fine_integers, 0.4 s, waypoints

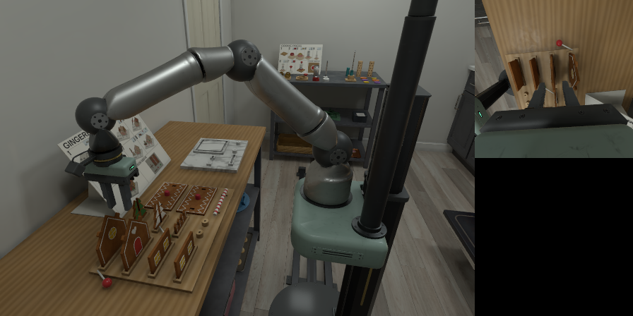R 553 335 201, 0 0 -100, 100 -1 0, 34. Base. Camera 141 827 620, 20 -86 -47, -98 -22 -2
55257,33515,20106,-22270,-22113,38,3393,0,0,0

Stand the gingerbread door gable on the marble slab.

54916,32444,19913,-22293,-22100,20,3338,-2,-44,0
